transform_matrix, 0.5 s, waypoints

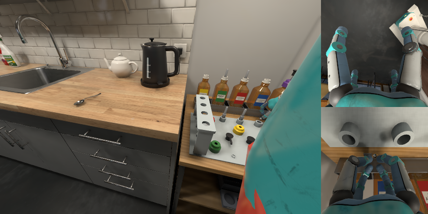R 58 -804 48, 20 -35 -92, 93 -22 29, 16, tips 0 -15 123, 15 0 123, 0 15 123, -14 0 123. L 507 315 291, 0 0 -100, 0 -100 0, 126, tips 0 73 123, 73 0 123, 0 -73 123, -73 0 123. Base. Head -47 33. Camera 136 -65 415, 57 -61 -54, -73 -68 0
right matrix: 0.298 0.933 0.203 0.058 0.913 -0.216 -0.347 -0.804 -0.280 0.288 -0.916 0.048; gripper: 0.016; thumb: 0.000 -0.015 0.123; index: 0.015 0.000 0.123; middle: 0.000 0.015 0.123; ring: -0.014 0.000 0.123
left matrix: 1.000 0.000 -0.001 0.507 0.000 -1.000 0.000 0.315 -0.001 0.000 -1.000 0.291; gripper: 0.126; thumb: 0.000 0.073 0.123; index: 0.073 0.000 0.123; middle: 0.000 -0.073 0.123; ring: -0.073 0.000 0.123
base: 0.000 0.000 0.000
head: -0.821 0.575

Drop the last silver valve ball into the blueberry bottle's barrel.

right matrix: 0.302 0.929 0.216 0.065 0.901 -0.204 -0.384 -0.815 -0.313 0.310 -0.898 0.018; index: 0.014 0.000 0.124; middle: 0.000 0.014 0.123
